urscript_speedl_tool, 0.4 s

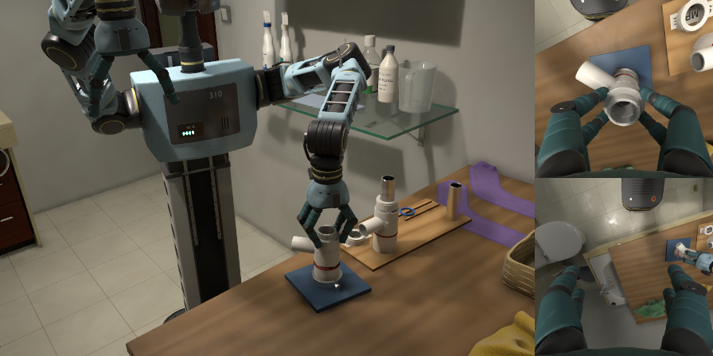R -239 213 774, 0 100 0, 93 0 36, 112, tips 19 -66 131, 19 66 131, -19 66 131, -19 -66 131. L 96 547 843, -1 100 -1, 96 1 26, 37, tips 19 27 130, 19 -27 131, -19 -26 131, -19 26 131. Base. Camera 680, -2 43 90, 100 6 0

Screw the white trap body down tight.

speedl(in_tool([0.000, -0.001, 0.000, 0.00, 0.00, 0.00]), a=5) # right
rq_move(0) # right
set_thumb([0.000, 0.000, 0.000]) # right
set_index([0.000, 0.000, 0.000]) # right
set_middle([0.000, 0.000, 0.000]) # right
set_ring([0.000, 0.000, 0.000]) # right
speedl(in_tool([0.000, 0.000, 0.000, -0.01, -0.01, 2.17]), a=5) # left
rq_move(204) # left
set_thumb([0.000, 0.000, 0.000]) # left
set_index([0.000, 0.000, 0.000]) # left
set_middle([0.000, 0.000, 0.000]) # left
set_ring([0.000, 0.000, 0.000]) # left
set_base([0.000, 0.000, 0.000])
